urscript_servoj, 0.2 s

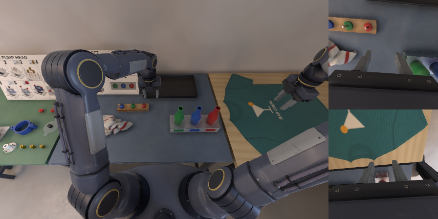R joints 33 17 -2 74 -16 77 -123, 402 -530 272, 0 0 -100, -100 0 0, 42. L joints -25 43 -9 81 -15 64 26, 524 72 182, 0 0 -100, 1 -100 0, 56. Torso joints 570. Base. Head 0 55. Camera 45 -2 733, 57 0 -82, 0 -100 0
servoj([0.5728, 0.3032, -0.0393, 1.2951, -0.2815, 1.3477, -2.1458]) # right
rq_move(159) # right
servoj([-0.4352, 0.7587, -0.1503, 1.4075, -0.2584, 1.1099, 0.4595]) # left
rq_move(124) # left
set_torso([0.570])
set_base([0.000, 0.000, 0.0000])
set_head([-0.0013, 0.9608])

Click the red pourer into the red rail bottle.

servoj([-0.3477, 0.8169, -0.1603, 1.3977, -0.2670, 1.0308, 0.3914]) # left
set_head([0.0012, 0.9599])
